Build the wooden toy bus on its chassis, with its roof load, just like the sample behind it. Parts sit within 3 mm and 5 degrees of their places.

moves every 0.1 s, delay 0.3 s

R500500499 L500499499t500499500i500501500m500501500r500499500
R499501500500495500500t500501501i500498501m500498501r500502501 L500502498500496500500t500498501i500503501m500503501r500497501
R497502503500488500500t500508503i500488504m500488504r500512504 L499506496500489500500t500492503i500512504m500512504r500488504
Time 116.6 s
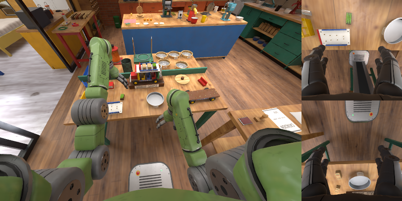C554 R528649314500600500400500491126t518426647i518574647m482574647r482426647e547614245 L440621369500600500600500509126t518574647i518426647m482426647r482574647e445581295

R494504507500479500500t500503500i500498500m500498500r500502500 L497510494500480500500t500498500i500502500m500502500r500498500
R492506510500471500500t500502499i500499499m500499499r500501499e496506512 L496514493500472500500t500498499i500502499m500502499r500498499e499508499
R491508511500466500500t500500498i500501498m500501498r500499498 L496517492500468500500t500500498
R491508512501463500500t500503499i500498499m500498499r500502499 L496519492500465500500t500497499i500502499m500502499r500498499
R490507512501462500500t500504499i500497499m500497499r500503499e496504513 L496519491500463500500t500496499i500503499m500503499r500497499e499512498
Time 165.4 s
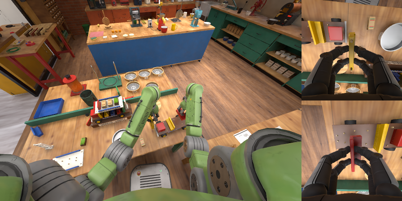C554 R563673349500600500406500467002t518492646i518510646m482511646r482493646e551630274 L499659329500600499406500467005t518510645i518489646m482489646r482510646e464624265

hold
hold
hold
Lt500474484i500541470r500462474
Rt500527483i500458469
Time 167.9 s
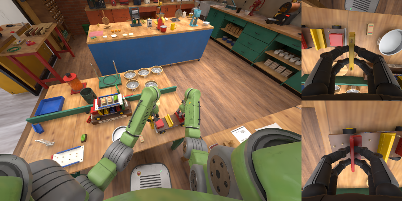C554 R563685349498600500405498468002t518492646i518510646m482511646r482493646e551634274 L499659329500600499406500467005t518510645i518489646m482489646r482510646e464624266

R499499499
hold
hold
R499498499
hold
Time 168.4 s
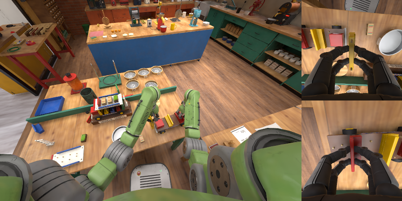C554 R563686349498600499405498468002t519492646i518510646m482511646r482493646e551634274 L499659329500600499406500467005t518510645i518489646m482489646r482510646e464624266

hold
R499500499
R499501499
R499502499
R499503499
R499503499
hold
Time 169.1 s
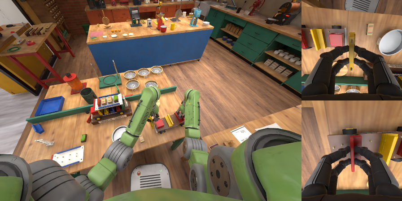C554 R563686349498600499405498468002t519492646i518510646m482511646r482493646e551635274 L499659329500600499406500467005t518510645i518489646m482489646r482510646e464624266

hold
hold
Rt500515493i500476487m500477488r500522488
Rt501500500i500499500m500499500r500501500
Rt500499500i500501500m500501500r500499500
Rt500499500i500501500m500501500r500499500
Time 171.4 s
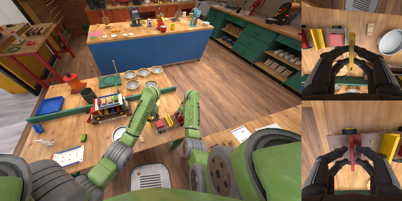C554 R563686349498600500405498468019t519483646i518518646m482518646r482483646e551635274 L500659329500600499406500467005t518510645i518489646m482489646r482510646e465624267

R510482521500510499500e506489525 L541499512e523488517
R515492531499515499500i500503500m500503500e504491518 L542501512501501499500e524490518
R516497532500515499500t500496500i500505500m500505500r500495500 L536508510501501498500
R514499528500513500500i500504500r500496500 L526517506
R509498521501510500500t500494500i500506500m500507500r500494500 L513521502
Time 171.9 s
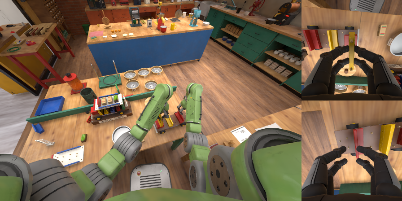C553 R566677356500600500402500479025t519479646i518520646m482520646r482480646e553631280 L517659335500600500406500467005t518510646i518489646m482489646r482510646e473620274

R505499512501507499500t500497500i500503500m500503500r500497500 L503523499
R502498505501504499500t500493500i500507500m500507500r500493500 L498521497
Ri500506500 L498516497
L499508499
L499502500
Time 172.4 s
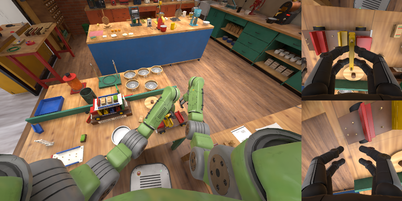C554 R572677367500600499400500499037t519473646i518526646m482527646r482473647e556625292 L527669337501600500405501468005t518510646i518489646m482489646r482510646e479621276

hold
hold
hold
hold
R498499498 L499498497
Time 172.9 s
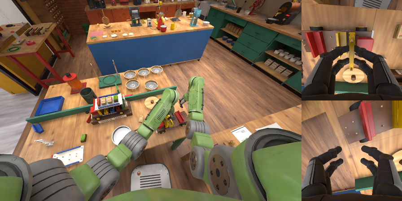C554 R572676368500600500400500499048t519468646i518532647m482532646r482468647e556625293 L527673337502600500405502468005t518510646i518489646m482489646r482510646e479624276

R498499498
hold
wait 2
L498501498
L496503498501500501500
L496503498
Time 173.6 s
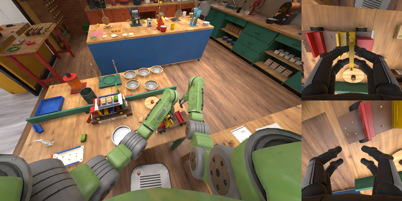C554 R572676368500600500400500499048t519468646i518532647m482532646r482468647e556625293 L527672337502600501405502468005t518510646i518489646m482489646r482510646e479624276

L497502498
hold
L499502499
L500504499
L499504499
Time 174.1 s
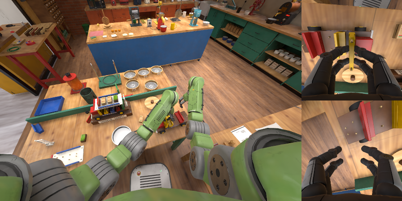C554 R572676368500600500400500499048t519468646i518532647m482532646r482468647e556625293 L526674336501600501405501468005t518510646i518489646m482489646r482510646e478625275

L499504499
L499504499
L499504498
hold
L499500499
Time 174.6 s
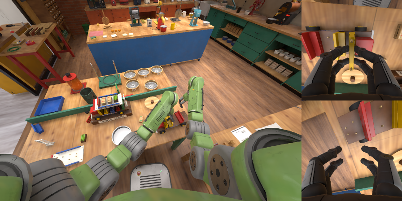C554 R572676368500600500400500499048t519468646i518532647m482532646r482468647e556625293 L526676336501600501405501468005t518510646i518489646m482489646r482510646e478625275

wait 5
L499500499
hold
hold
Lt500481490i500531481m500530482r500472484
Lt500494498i500510496m500510496r500491497
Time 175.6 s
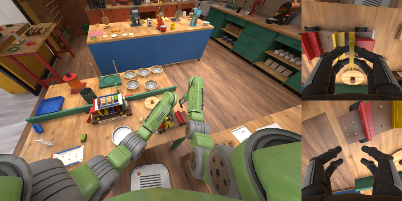C554 R572676368500600500400500499048t519468646i518532647m482532646r482468647e556625293 L526677337501600501405501468007t518511646i518488646m482489646r482512646e478626275

Lt500501500i500499500m500499500r500501500
Lt500501500i500499500m500499500
L499501499t500501500i500499500m500499500r500501500
Lt500502500i500499500m500499500r500501500
Lt500505500i500495500m500495500r500505500
Lt500506500i500495500m500494500r500506500
Lt500504500m500496500
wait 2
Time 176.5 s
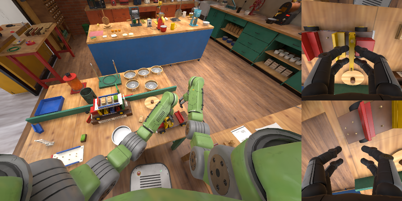C554 R572676368500600500400500499048t519468646i518532647m482532646r482468647e556625293 L526678336501600501405501468016t518516646i518484646m482484646r482516646e478626275

hold
R495496504 L499488499
R491494511 L497478498t500504500i500497500m500496500r500503500
R487492518 L487473497500499500500i500496500
R485490522500500500500 L474474496i500497500
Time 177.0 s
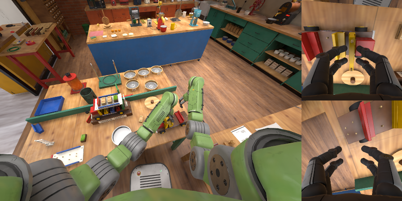C554 R572676368500600500400500499048t519468646i518532647m482532646r482468647e556625293 L526677336501600501405501468021t518519646i518481646m482482646r482519646e478626275

R484489523 L460483495500499500500t500504500i500495500m500495500r500505500
R484490521 L450494494499498500500i500497500m500497500r500503500
R487492516 L446499494499498501500t500506500i500493500m500493500r500507500
R491493511 L446500494t500503500i500497500m500497500r500503500
R496496505 L446500493500499501500t500504500i500495500m500495500r500505500
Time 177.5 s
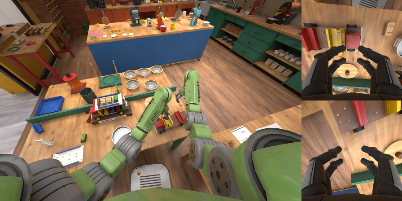C554 R565672379500600499400500499048t519468646i518532647m482532646r482468647e554619302 L513666335501600502406502466032t518524646i518476646m482476646r482524646e473624272

R499498500 L446500493500498501500
Re500501501 L445500493499498501500e479497485
L445500494499498501500
L445501494
L445501494500498501500
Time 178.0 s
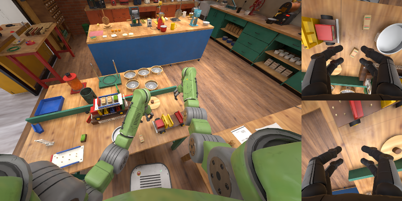C554 R562670384500600500400500499048t519468646i518532647m482532646r482468647e553615307 L485666332501600501407502463044t518530646i518470646m482470647r482530647e459628263

L445500494
L446500493500498501500
L446500493499498501500
L446500493499498501500
L446500494
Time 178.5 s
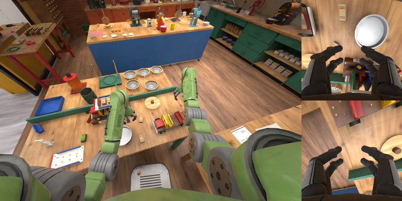C554 R562671384500600500400500499048t519468646i518532647m482532646r482468647e554616307 L456666329501600501408501460045t518530646i518469646m482469647r482531647e450627256

L446501494500499501500
L446500494500498501500
L446500494500498501500
L446499494500498501500
L447500493e484493510
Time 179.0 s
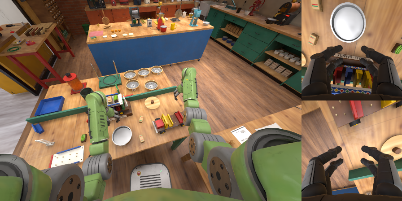C554 R562671384500600500400500499048t519468646i518532647m482532646r482468647e554616307 L424667326501600500410501457045t518530646i518469646m482469647r482531647e443626255

L450500494500499501500e484493511
L456499495500498501500e484495511
L466500495e486498509
L477499497e490498507
L488499498e495499505
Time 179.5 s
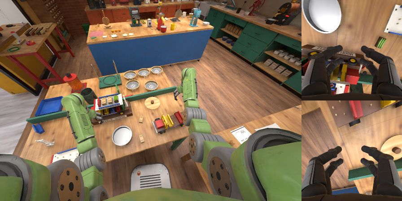C554 R563672384500600500400500499048t519468646i518532647m482532646r482468647e554616307 L397668324501600500411501454045t518530646i518469646m482469647r482531647e435624259

Le499500503
hold
hold
hold
hold
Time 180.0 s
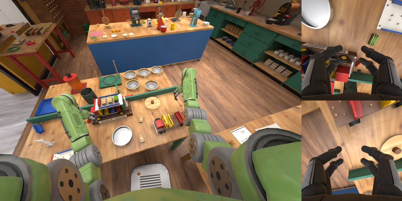C554 R563671384500600500400500499048t519468646i518532647m482532646r482468647e554616307 L390667323501600500411501454045t518530646i518469646m482469647r482531647e432623261

R501500500 L501499499
L502499499
hold
hold
R501499498
hold
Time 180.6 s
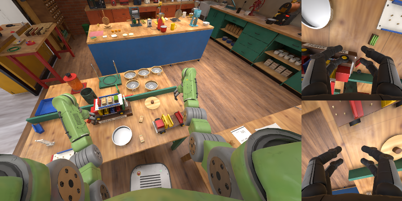C554 R563671384500600500400500499048t519468646i518532647m482532646r482468647e554616307 L390667323500600500411500454045t518530646i518469646m482469647r482531647e432623260

B503504503
B509511509
B517519515
B523527521
B528535527
B532541531
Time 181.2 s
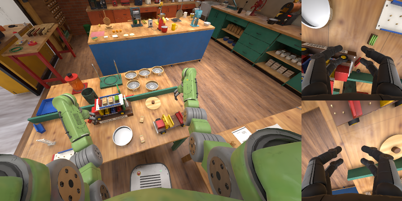C553 R562671385500600500400500499048t519468646i518532647m482532646r482468647e552616309 L390666323500600500411500454045t518530646i518469646m482469647r482531647e430623262

B537545535
R500498497500500500500 B539549538
B541551540
R500499498 B542552540
B542553541
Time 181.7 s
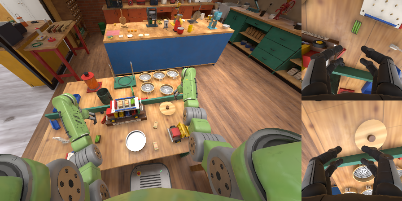C554 R563671384500600500400500499048t519468646i518532647m482532646r482468647e550616310 L390667323500600500411500454045t518530646i518469646m482469647r482531647e428623261

B540552540
B539549538
B536545535
B532540531
B527533526
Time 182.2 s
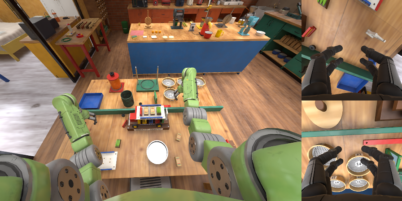C554 R563672384500600499400500499048t519468646i518532647m482532646r482468647e554616307 L390667323500600500411500454045t518530646i518469646m482469647r482531647e432623260

B522526521
B516519515
B510511509
L503498498
hold
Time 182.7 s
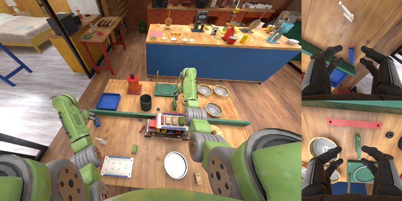C554 R564671383501600500400501499048t519468646i518532647m482532646r482468647e556616306 L391668322501600500411501454045t518530646i518469646m482469647r482531647e434623259

hold
hold
hold
hold
R497499497 L495506507
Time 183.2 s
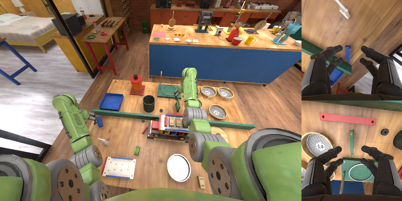C554 R563671384500600500400500499048t519468646i518532647m482532646r482468647e554616307 L391667323500600500411500454045t518530646i518469646m482469647r482531647e432623260

R498499494 L493510515
R500499494500499500500 L492514522
L490518526
L489519528
L489519528
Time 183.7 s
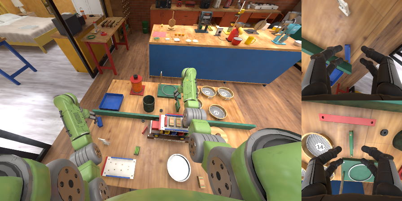C554 R563671383500600500400500499048t519468646i518532647m482532646r482468647e554617306 L389670326501600500411500454045t518530646i518469646m482469647r482531647e431623263

L491515523
L493510516
L497504507
hold
hold
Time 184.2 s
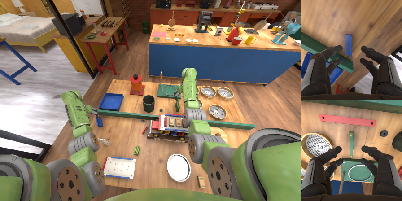C554 R563671382500600500400500498048t519468646i518532647m482532646r482468647e554617306 L383680341501600499411500454045t518530646i518469646m482469647r482531647e424623275

hold
hold
hold
R500507499i500499500m500499500r500501500 L500507499t500499500i500501500m500501500r500498500
R501515499t500506499i500490498m500491498r500510498 L501515498t500493499i500510498m500510498r500490498
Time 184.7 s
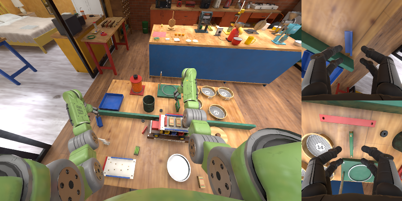C554 R563671382500600500400500498048t519468646i518532647m482532646r482468647e554617306 L383681343500600500411500454045t518530646i518469646m482469647r482531647e423623277

R501523498501500501500t500501500i500498500m500498500r500502500 L502522497500499500500t500498500i500502500m500502500r500498500
R502527499t500504501i500496501m500496501r500504501 L502527498t500496500i500504500m500504500r500496500
R502526499t500503501i500497501m500497501r500503501 L502526498t500497501i500503501m500503501r500497501
R500523499t500504500r500505500 L501523498t500496500
R500519498t500505500i500495500m500495500r500505500 L501519498t500496500i500504500m500504500r500496500
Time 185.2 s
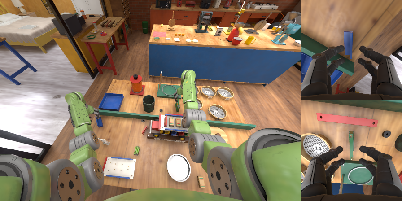C554 R563678382500600500400500498039t519471646i518527646m482527645r482473646e554619305 L383687343501600500412500453035t518526646i518475646m482475646r482525646e423625277

R500514498t500505499i500493498m500493498r500507498 L501514499t500495499i500506498m500506498r500493498
R500507499t500513496i500481494m500482494r500518494 L500507499t500488496i500517494m500517494r500483494
Rt500501500i500498500m500499500r500502500 Lt500499500i500502500m500502500r500498500
Ri500505502m500505502r500495502 Lt500494499i500508498m500508498r500492498
Ri500509503m500509503r500490503 Lt500505502i500493503m500493503r500508503
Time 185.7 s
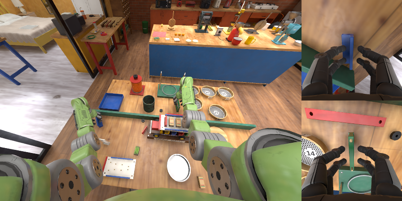C554 R563690382499600500400499498028t519477646i518522646m482522646r482479646e554621305 L383699342501600499412500453026t518521646i518479646m482479646r482520646e423628277

Rm500504501r500495501
hold
Rt500503500i500497500m500497500r500504500 Lt500498501i500502501m500502501r500498501
Rt500504500i500495500m500496500r500505500 Lt500496500
Rt500504500i500495500m500496500r500505500 Lt500495500i500504500m500505500r500495500
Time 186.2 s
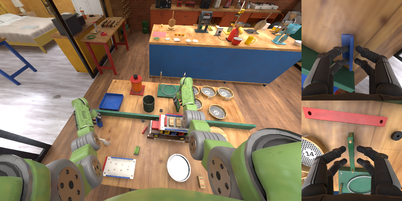C554 R563690383500600500400500498026t519479646i518521647m482521646r482479647e554621306 L383700342500600500412500453019t518518646i518483646m482483646r482517646e423628277

Rt500504500i500495500m500496500r500505500 Lt500495500i500505500m500505500r500495500
Rt500504500i500495500m500496500r500505500 Lt500496500i500505500m500505500r500495500
Rt500504500i500495500m500496500r500505500 Lt500495500i500505500m500505500r500495500
Rt500504500i500495500m500496500r500505500 Lt500495500i500505500m500505500r500495500
Rt500504500i500495500m500496500r500505500 Lt500499500i500502499m500503499r500498499
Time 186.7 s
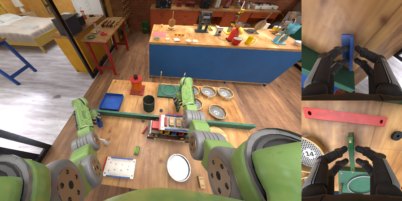C554 R563690383500600500400500498017t519483646i518516647m482517646r482484647e554621305 L383700342500600500412500453012t518514646i518486647m482486647r482514647e423628277

Rt499500500i500498499m500499500r500502499 Lt500488494i500520490m500520490r500481490
Rt500512495i500481491m500482492r500518491 Lt500477486i500534478m500534478r500466478
Rt500523487i500466479m500468481r500533479 Lt500471481i500540470m500540470r500460470
Rt500530481i500459470m500460472r500540471 Lt500473482i500540472m500539472r500461472
R501497498t500528482i500460471m500461473r500539472 L501496499
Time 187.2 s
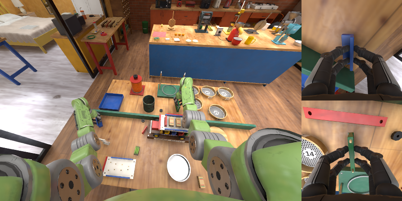C554 R563690383500600500400500498009t519487647i518512648m482514647r482488647e554621306 L383700342500600500412500453005t518510647i518489647m482490647r482510647e423628277

R501490498t500527483m500462474r500539473 L501487499t500474483
R500482498500499500500 L501476499
R500473498500496500500t500527484 L503466499500503500500
R499467497500492500500 L509461500500508500500
R498462495500488500500 L521463502500518500500
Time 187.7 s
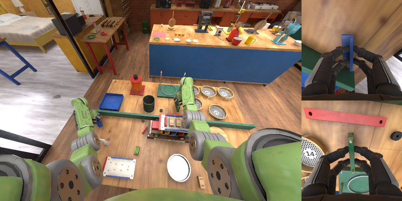C554 R563688382500600500400500498005t519489645i518510646m482512645r482491645e554621305 L383696342500600500412500453002t519508645i518490646m482491646r482509645e424627276

R497461494499486500500 L533468503500529500500
R498464495499486500500 L539473504500536500500
R498469496499488500500 L542476505500539500500
R499476497500491500500 L543477505499539500500
R499484497500494500500e500496502 L543478504499539500500e515485500
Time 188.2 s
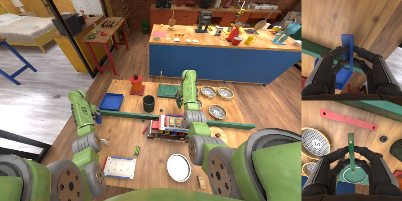C554 R562669381500600500402500479005t518489645i518510646m482512645r482491645e554617304 L394678344500600501401500484002t519508645i518490646m482491646r482509645e430624274

R500491498 L543478504500539499500
L542478504500539499500
L542478504500539499500
L542477505500538500500
R500499498500499500500 L542477505500539500500
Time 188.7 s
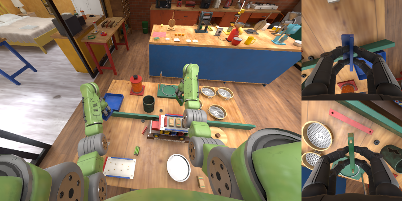C554 R561661380500600500406500467005t518489645i518510646m482512645r482491645e553616305 L414668346499600500412499548002t519508645i518490646m482491646r482509645e437619273

L542477504499539500500
L542478504499539499500
R499499499 L541478504500538499500
L541477504500538499500
L542477504500539500500
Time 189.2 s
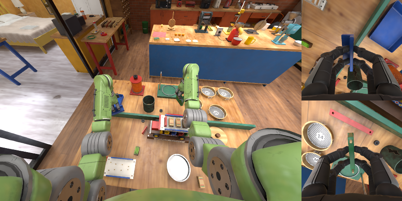C554 R561661380500600500406500466005t518489645i518510646m482512645r482491645e553616305 L437656349499600500468500595002t519508645i518490646m482491646r482509645e445611274

L542477504500539500500
L541478504500538499500
L541477504500539499500
Rr500538474 L540477504500538499500e517486514
L537479503500535499500
